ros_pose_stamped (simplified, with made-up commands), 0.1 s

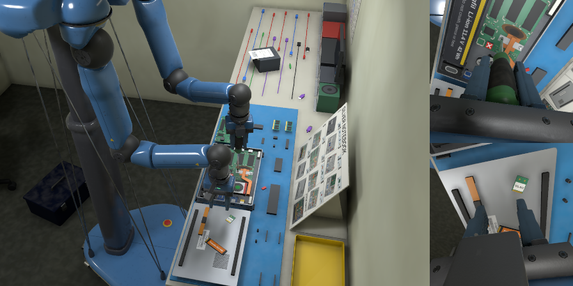R 434 -248 111, 0 0 -100, 100 -1 0, 44. L 459 -7 169, 0 0 -100, 96 26 0, 34. Base. Camera 618 -1194 1259, -15 73 -67, 98 19 -1
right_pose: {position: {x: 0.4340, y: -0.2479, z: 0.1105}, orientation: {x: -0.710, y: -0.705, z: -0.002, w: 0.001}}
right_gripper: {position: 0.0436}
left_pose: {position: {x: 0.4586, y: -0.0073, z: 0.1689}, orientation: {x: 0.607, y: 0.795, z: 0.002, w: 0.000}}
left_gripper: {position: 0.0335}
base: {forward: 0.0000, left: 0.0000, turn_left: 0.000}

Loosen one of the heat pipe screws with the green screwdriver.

right_pose: {position: {x: 0.4342, y: -0.2478, z: 0.1105}, orientation: {x: -0.710, y: -0.705, z: -0.002, w: 0.001}}
left_pose: {position: {x: 0.4604, y: -0.0062, z: 0.1666}, orientation: {x: 0.376, y: 0.927, z: 0.002, w: 0.000}}
left_gripper: {position: 0.0240}
base: {forward: 0.0000, left: -0.0001, turn_left: 0.000}
